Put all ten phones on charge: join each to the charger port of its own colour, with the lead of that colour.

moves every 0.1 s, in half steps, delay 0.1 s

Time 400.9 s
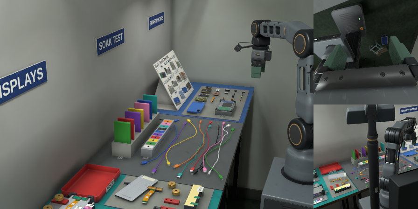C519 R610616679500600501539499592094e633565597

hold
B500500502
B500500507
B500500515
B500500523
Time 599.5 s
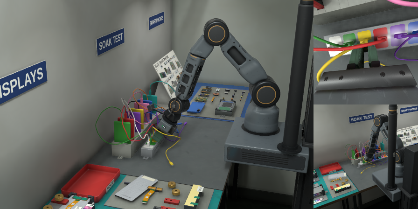C519 R501686664453587515530500596017e559565654

R502498499
R510484499
R520468499501498498500
R529460499504494493500
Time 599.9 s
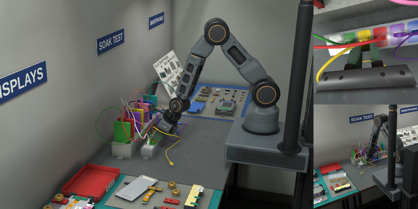C519 R503683664453587515529499596020e563562653

R531462500508492490500
R528468503508492490500
R524474506507492488506
R520480507507492488500
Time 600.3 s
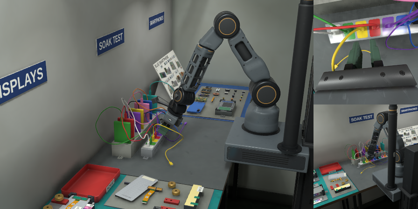C519 R509676664457589516524493597020e571556653

R520484505506492490500
R522484506506492490500
R523480508505490488500
R528478511507488486500
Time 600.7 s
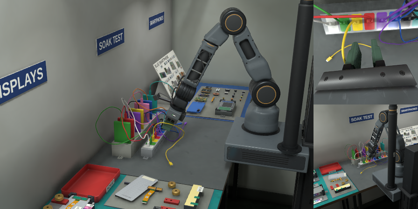C519 R513671665462591518517488598026e577553653

R533476516510486483500
R544472524513482478500
R552468534515476471500
R562468546520468466500
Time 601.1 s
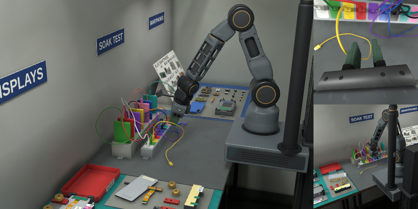C519 R521665670472593522503478597026e586549653

R567470559525464460500
R568476567528462457500
R563484572527460455500
R556494578527460455500
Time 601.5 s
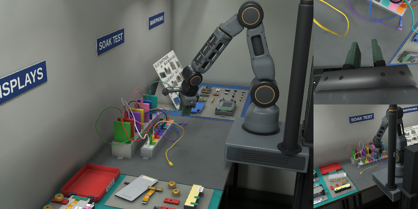C519 R535659683492593535468464588026e593548654

R553500581528462457500
R547508583530462457500
R539514583530460457500
R530522583530460457500
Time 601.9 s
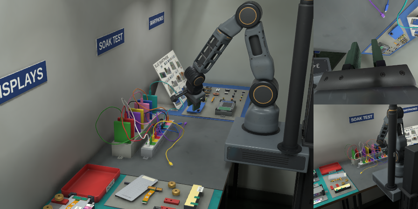C519 R546660701507584554434464566026e588549658

R524530583528462457500
R514540583528462457500
R503548582528462459500
R488560578528460459500
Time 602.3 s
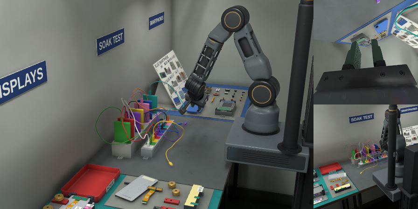C519 R550668719514568572409479537026e573558669

R474570573525462462500
R458576561519472472500
R451576548514482482500
R455562533506490492500
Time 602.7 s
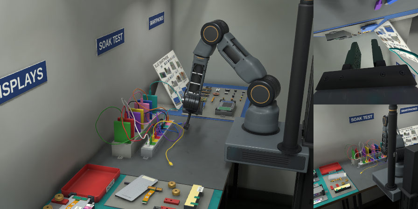C519 R544683733510552585401498513026e556577681

R465542518
R481522507
hold
hold
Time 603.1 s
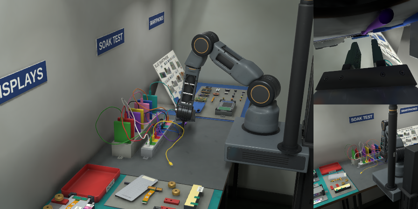C519 R538690737509550586401500510026e553583683

hold
hold
hold
hold
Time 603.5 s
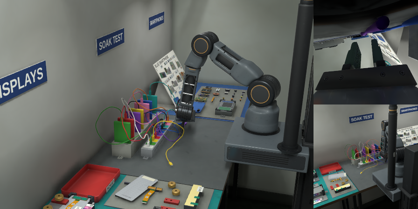C519 R538690736508550586400500510026e553583683

hold
hold
R499502498502498499492
R498504494
R498506492500498500500
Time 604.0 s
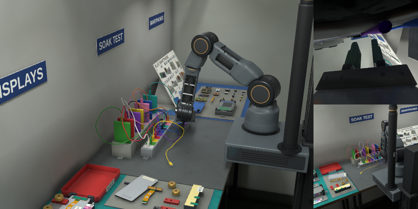C519 R538691736508549587400500509026e552583683

R497508495
R498510499
R500512500
R501510502
